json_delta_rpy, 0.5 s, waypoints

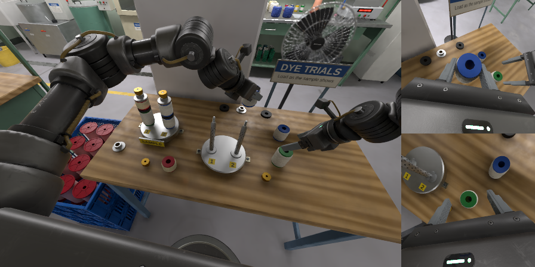R 512 -247 139, 35 35 -87, 70 -71 0, 84. L 604 -76 257, 55 -57 -61, -72 -69 0, 51. Base. Head 11 49. Camera 127 14 558, 65 12 -75, 19 -98 0

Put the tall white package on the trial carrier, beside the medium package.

{"right": {"position": {"x": -1.3, "y": 4.4, "z": -26.5}, "rotation": {"roll": 0.1, "pitch": -0.5, "yaw": 0.0}}, "left": {"position": {"x": -85.4, "y": 7.2, "z": 36.1}, "rotation": {"roll": 0.3, "pitch": 0.1, "yaw": 13.7}, "grip": 0.44}}
